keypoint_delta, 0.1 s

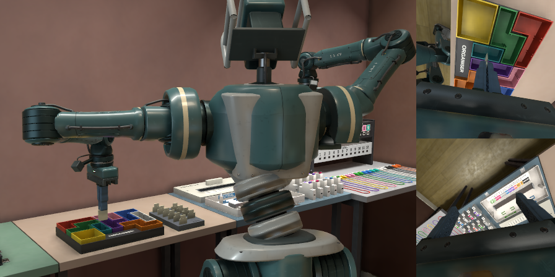R 335 200 1690, 0 100 0, -97 0 -24, 110. L -308 415 1424, 0 100 0, -60 0 80, 1. Base. Camera 516, 0 15 99, 100 0 0

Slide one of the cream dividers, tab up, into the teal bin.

R500500500 L495508498502500496496500503 B500500500
